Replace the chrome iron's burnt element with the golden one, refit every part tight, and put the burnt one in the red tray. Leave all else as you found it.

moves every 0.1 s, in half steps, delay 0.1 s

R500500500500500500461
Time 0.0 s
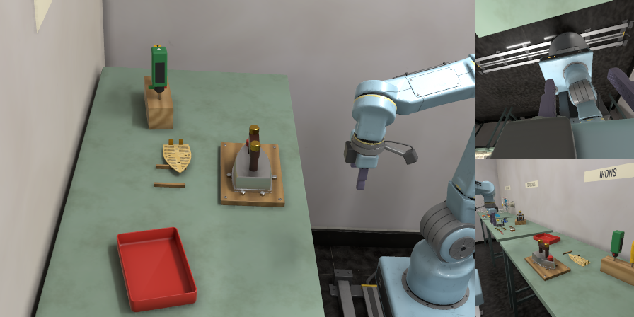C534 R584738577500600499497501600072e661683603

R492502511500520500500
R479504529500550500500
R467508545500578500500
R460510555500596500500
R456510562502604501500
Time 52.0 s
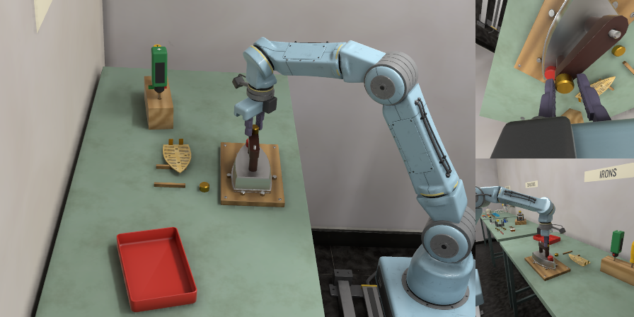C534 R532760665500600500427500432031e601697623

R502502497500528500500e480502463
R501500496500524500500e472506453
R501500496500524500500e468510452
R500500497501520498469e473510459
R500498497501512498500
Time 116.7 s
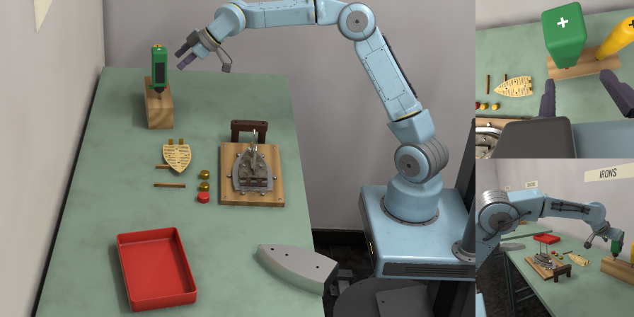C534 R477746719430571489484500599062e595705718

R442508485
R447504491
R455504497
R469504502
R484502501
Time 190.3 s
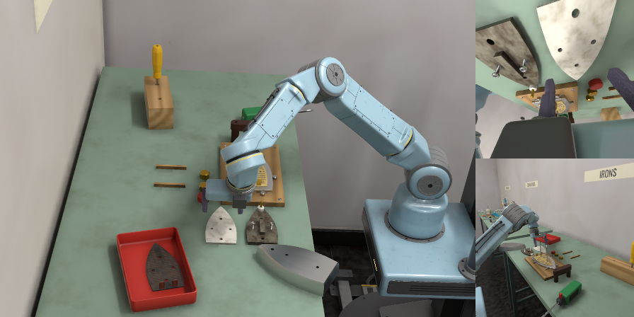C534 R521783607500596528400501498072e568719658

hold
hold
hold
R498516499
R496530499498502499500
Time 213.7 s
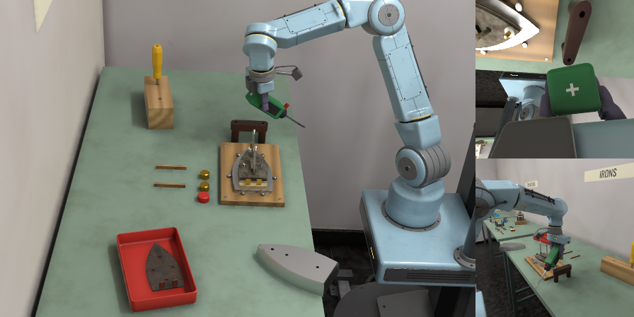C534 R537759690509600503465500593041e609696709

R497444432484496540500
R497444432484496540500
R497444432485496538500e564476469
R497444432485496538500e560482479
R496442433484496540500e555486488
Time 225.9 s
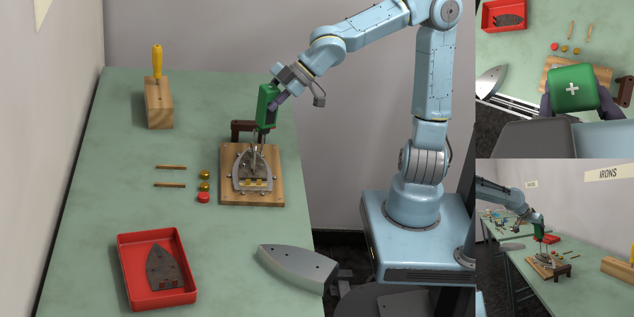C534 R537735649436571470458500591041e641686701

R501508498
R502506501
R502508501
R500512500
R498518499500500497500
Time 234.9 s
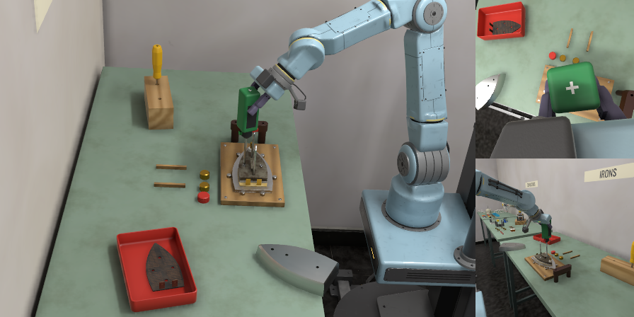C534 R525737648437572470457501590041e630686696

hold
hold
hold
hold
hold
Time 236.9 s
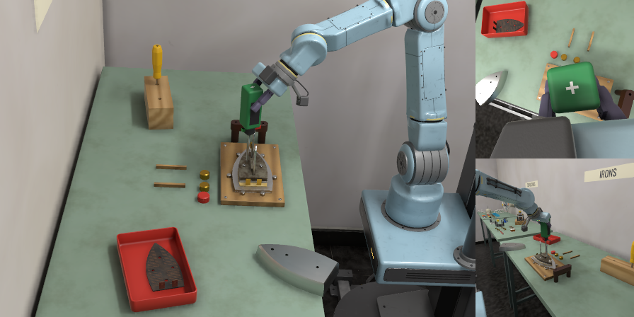C534 R528734648438572469456501590041e632686699

R553496501e541504529
R536504504
R513510499
hold
R500502500
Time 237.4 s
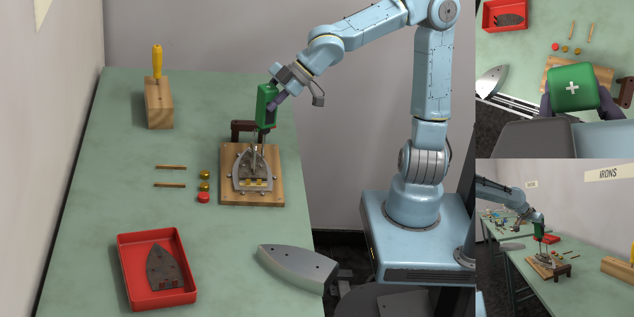C534 R536735648437572470457500590041e640686701

hold
hold
R500502500
R500506500
R500506500
R503506500
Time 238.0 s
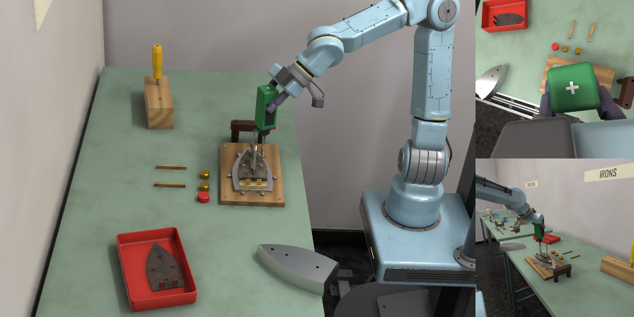C534 R536736648437572470457500590041e640686701

R503508500
R500508500
R498510499498500499500
R498510499
R498512499497500498500
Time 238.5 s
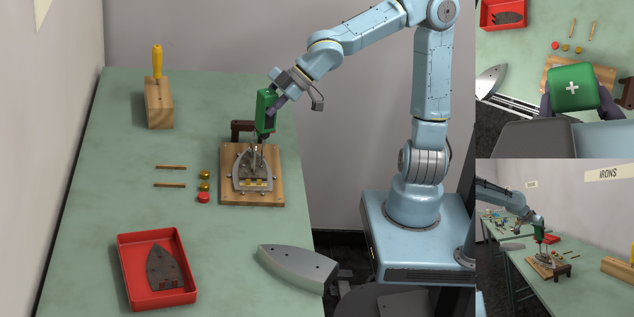C534 R536738648437572470457500590041e639686701

R498514499
R498516499
hold
hold
hold
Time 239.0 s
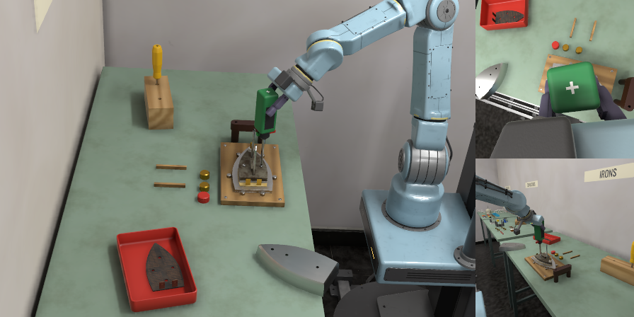C534 R536738648437572469456500590041e639686702

hold
hold
hold
R498508499498504499500
R500502500500504500500
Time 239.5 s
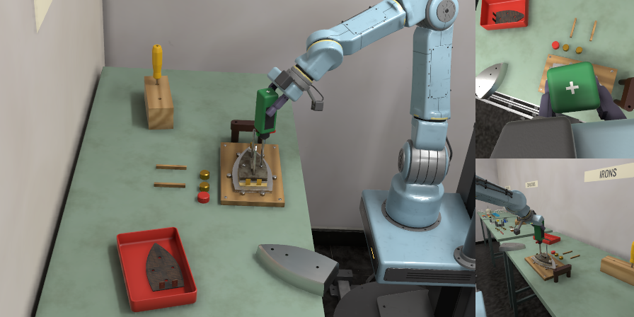C534 R536738648438572469456500590041e639686702

R502500501499500502500
R502498501499494502500
R502494501
R499488502
R493470500
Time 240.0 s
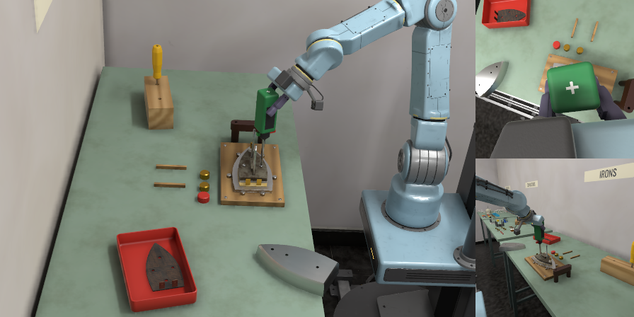C534 R536738648438571467454501589041e639687704

R481458506
R454462523500504500500
R425470540500506500500
R412474547500506500500
R414474551500508500500
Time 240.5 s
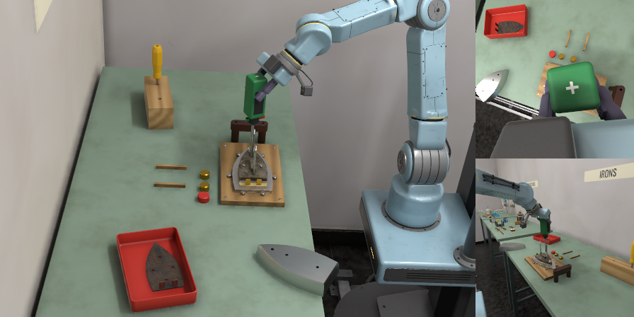C534 R526729653437571468456501590041e632688704

R410474556502508501500
R406476566502510501500
R406480576500512503500
R409484582499512502500
R411488589500512500500
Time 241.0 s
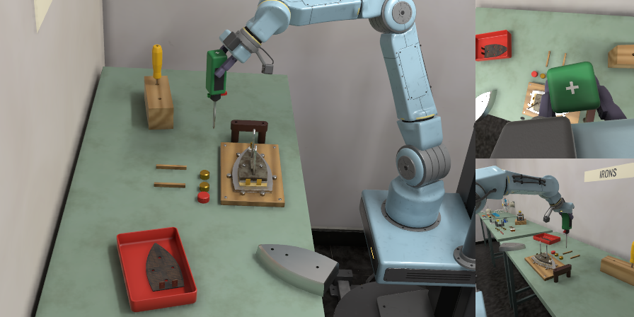C534 R499722672435571474464500593041e608696708

R418494594502514501500e426548524
R426496597502514501500e430550521
R428496601500514500500
R433498593500514500500
R446500575500512503500
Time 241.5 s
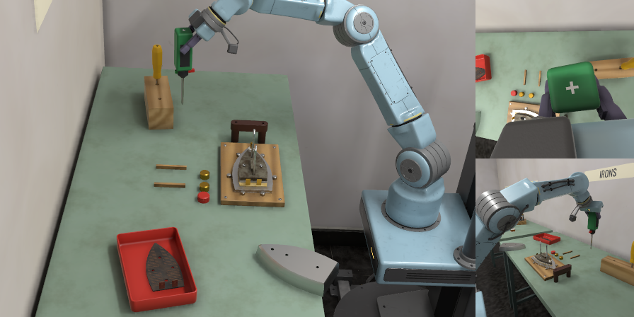C534 R479721695433572482474501597041e591707712

R454496563500508503500
R456502562500508500500
R456524557500508500500
R464536550502508501500
R481536530
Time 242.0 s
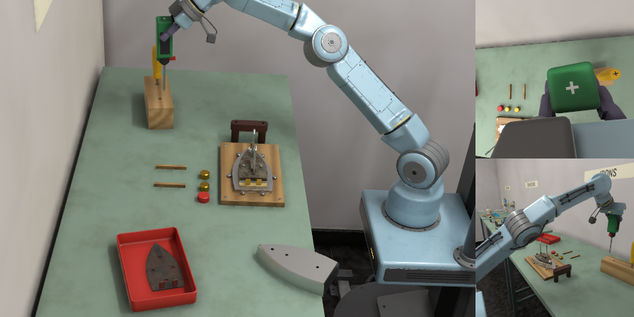C534 R465725715431572488483501599041e572724708

R495526506
hold
R503502500
hold
hold
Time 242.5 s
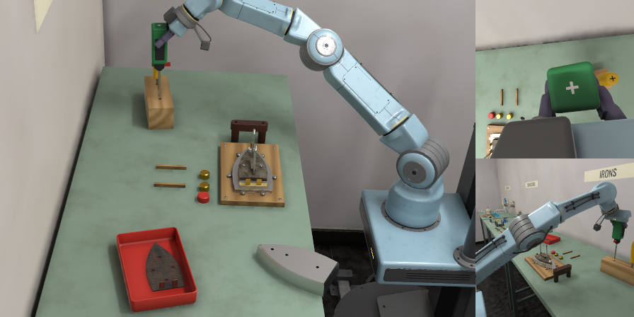C534 R463730717431572489485500599041e573724711

hold
R498504499
R498512499500498500500
R500516500
R500512500501498498500
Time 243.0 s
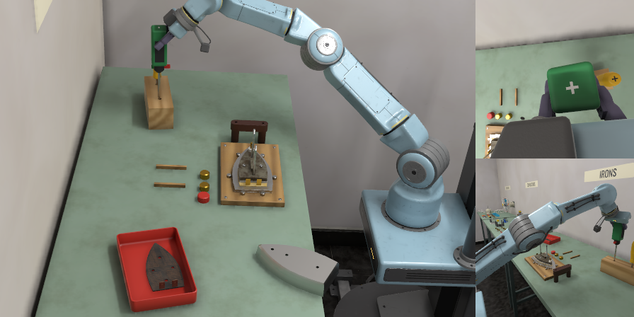C534 R463733717431572488484501599041e574724712

R500506500501498498500
hold
hold
hold
R500522500
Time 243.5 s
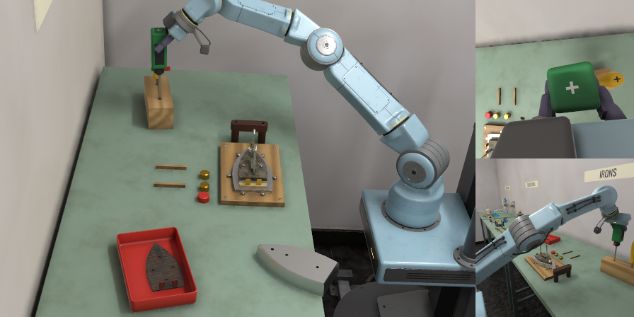C534 R463734717432572488483500599041e573724712

R503544500
R502552501
R503546500
R501538498e508506523
R501524498e504508518
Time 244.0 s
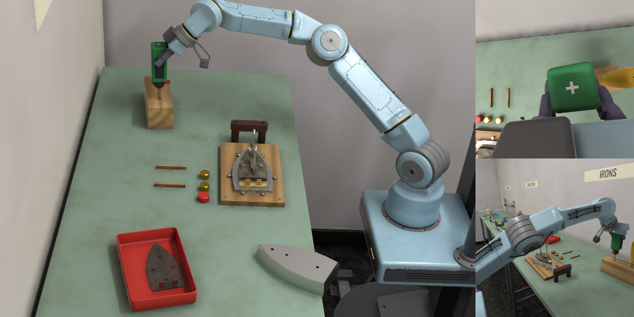C534 R463745717432572488483500599041e577724718

R500512500e501504508
R500504500498500499517e501500498
hold
hold
hold
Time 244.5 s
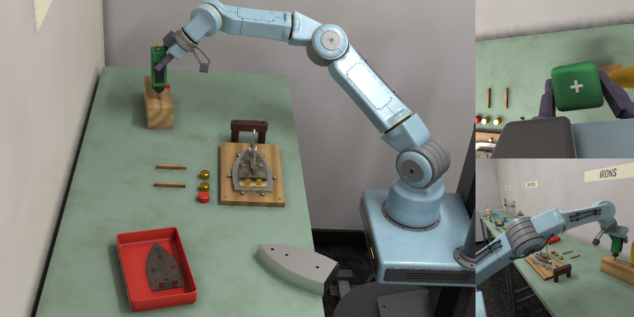C534 R463747717432572488483501599058e578724720

R503502500
R518504498
R537506497
R554510500
R561518504
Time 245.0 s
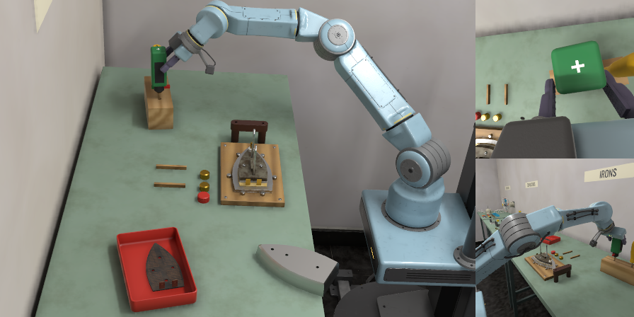C534 R468749717432572488483501599058e582721722

R551516507
R534512505
R514506501500498500500
R504502501
hold
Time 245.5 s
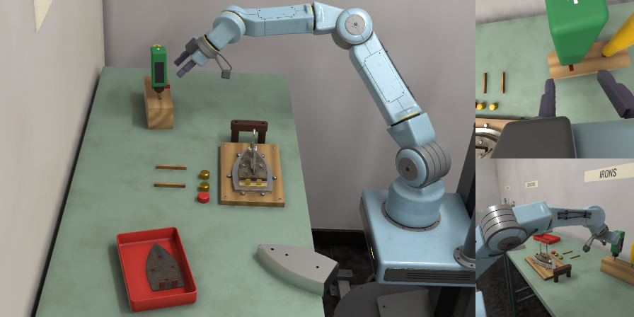C534 R478752718432572488483501599058e594715727

hold
R504528518500500503500
R510558537500502503482e512520535
R512568545499502502500
R502558536500500503500
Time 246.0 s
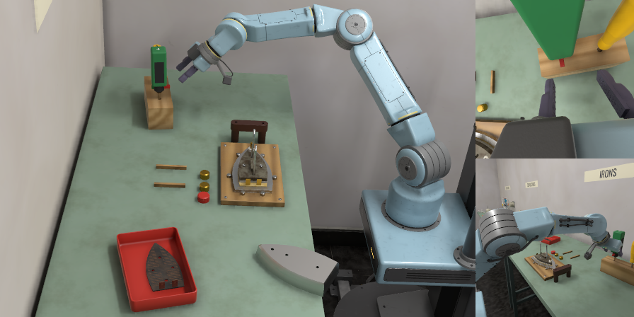C534 R479760723431572489484500599054e596717731

R462534515500500503500
R427514495
R444504489
R487496498
R529490504
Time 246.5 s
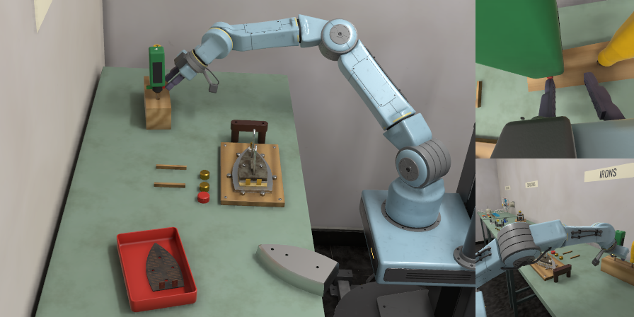C534 R470766725430571488484500599040e587725732

R557480499
R557448486
R541424470
R525432471e526466481
R516456484e516482492
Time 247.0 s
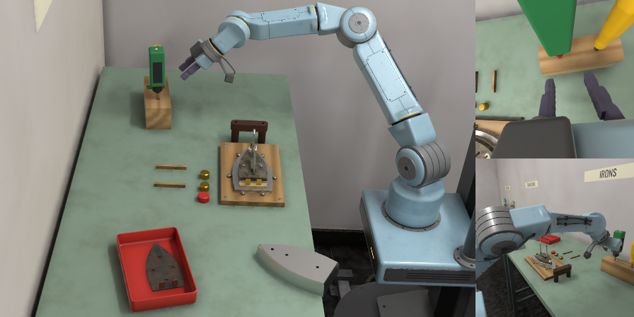C534 R481754722430570489484500599040e598715730

R505482496
hold
R500500500
hold
B500501500
B500507500
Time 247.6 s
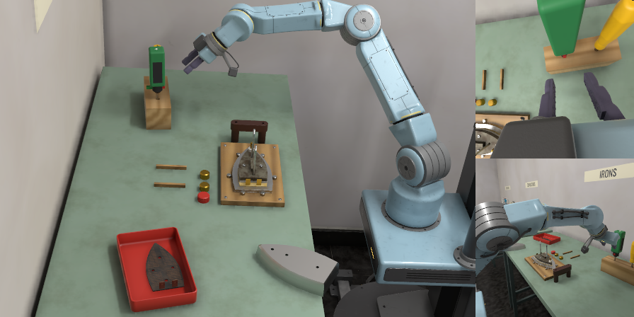C534 R482750720430571488484500599040e600713729

B500517500
B500529500
B500540500
B500549501
B500556501
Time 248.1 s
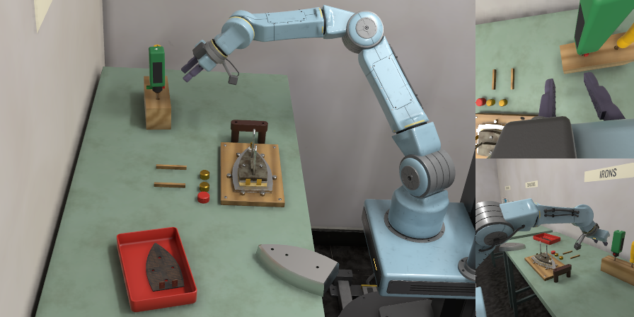C534 R483750706430571488484500599040e600713718

B500560501
B500561500
B500561500
B500557500
B500549501
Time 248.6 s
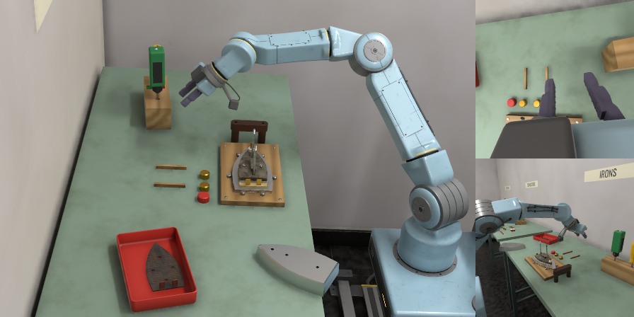C534 R483750672430571488483500599040e601713685

B500542501
B500532500
B500521500
B500508500
hold
